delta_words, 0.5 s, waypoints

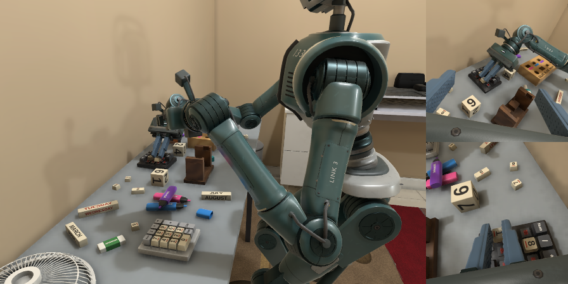R -184 374 893, -23 64 -74, -95 1 30, 15. L -85 202 711, -37 31 88, 92 -1 39, 110. Base. Camera 426, 0 35 94, 100 0 0

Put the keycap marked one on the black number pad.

R right 1 down 3 away 1 close 5
